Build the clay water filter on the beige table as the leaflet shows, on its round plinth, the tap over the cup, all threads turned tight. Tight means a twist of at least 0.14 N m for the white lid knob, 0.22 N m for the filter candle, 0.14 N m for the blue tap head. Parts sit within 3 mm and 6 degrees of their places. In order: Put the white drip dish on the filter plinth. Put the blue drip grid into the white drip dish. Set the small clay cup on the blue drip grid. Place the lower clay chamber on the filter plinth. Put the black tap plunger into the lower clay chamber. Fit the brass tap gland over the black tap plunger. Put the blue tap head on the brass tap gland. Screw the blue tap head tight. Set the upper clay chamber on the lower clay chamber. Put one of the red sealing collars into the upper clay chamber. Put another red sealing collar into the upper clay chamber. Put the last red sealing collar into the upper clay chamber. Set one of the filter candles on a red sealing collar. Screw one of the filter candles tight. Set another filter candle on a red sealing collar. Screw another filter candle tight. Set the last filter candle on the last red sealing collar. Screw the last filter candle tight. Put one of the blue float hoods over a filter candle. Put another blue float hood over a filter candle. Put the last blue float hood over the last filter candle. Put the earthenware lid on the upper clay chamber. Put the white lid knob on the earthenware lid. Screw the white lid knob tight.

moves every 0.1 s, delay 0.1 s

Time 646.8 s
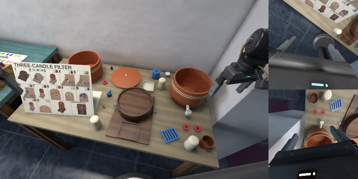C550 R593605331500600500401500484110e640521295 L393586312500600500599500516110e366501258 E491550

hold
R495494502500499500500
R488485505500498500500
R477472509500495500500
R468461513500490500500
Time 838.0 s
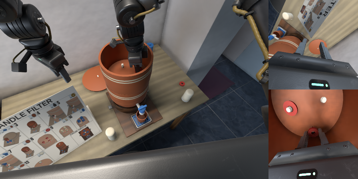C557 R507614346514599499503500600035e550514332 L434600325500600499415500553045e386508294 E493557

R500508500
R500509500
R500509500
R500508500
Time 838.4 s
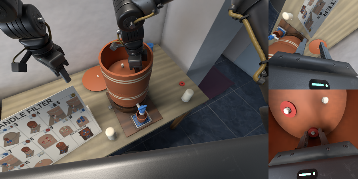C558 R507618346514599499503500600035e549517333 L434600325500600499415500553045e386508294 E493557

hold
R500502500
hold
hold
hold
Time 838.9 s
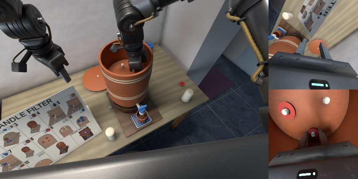C557 R507619346514599499503500600035e549519333 L434600325500600499415500553045e386508294 E493557

R500500500500500500510
hold
hold
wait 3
R500486500
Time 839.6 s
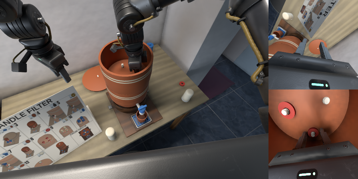C558 R507620346514599499503500600045e549519333 L434600325500600499415500553045e386508294 E493557

R501471500500501500511
R501453500500502501500
R503442500501503501500
R509437503502505502500
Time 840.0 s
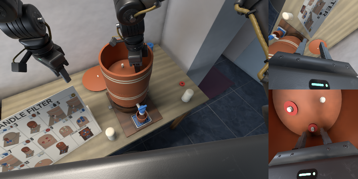C558 R507609346513599499504500600054e551512331 L434600325500600499415500553045e386508294 E493557

R518439507502508502500e525461481
R533451512502510503500e536469484
R547466517502511503500
R557487521502511503500
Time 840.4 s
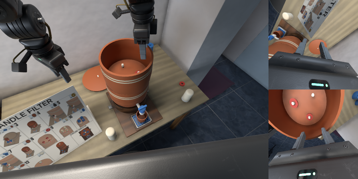C557 R514586349510599501514497599056e561497324 L434600325500600500415500553045e386508295 E493557

R559504523502510503500
R559517522502510503500
R557523522502510503500
R557525521502511503500
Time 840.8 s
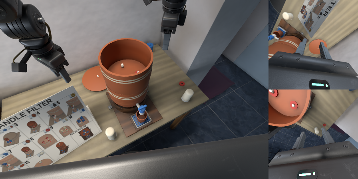C558 R536585358506600503528496596056e582498323 L434600325500600499415500553045e386508294 E493557

R557526521502511503500e542520498
R556530521502511503500e539522497
R553534520502510503500e538530499
R548541518502510503500e536539501
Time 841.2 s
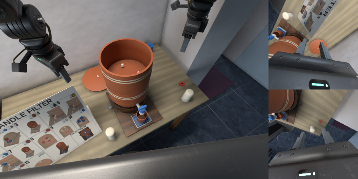C557 R559596367502600504542495590056e600507323 L434600325500600500415500553045e386508294 E493557

R542546516502510503500e532542501
R535553513501511503500e527547502
R528557511501511504500
R520561508502511504500
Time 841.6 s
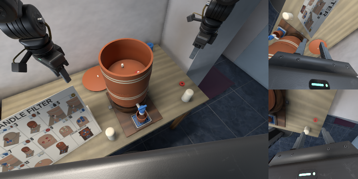C558 R576614373498600506555496583056e613524324 L434600325500600500415500553045e386508294 E493557

R513564506502510504500
R505565503502510504500
R501566501501510503500
R499565500501508503500
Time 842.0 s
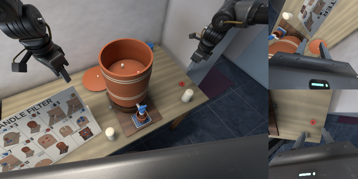C558 R582640376494599508567498575056e617541325 L434600325500600500415500553045e386508294 E493557

R498562500501506502500
R498550500501503502500
R497535500
R498518500
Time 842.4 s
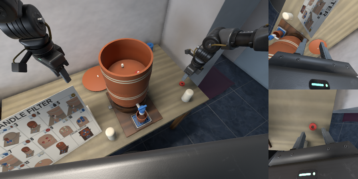C558 R582664376491599509573500568056e614557327 L434600325500600499415500553045e386508294 E493557

R499506500
R499500500
hold
hold
hold
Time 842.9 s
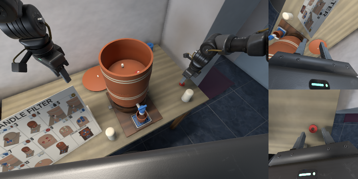C558 R582669376491599509573500568056e613561327 L434600325500600499415500553045e386508294 E493557

hold
R499508499
R499517499
R499522498
R499520499e491511504
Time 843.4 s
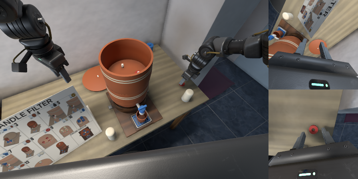C557 R582673376491599509573500568056e612563328 L434600325500600500415500553045e386508295 E493557

R500518499e492509503
R500513500e494508502
R500508499e498507500
hold
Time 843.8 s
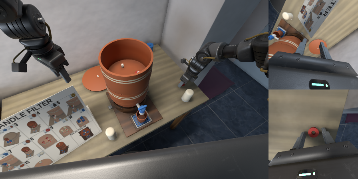C558 R581679375491599509573500568056e609567328 L434600325500600499415500553045e386508294 E493557

hold
R500499500500500499476
hold
hold
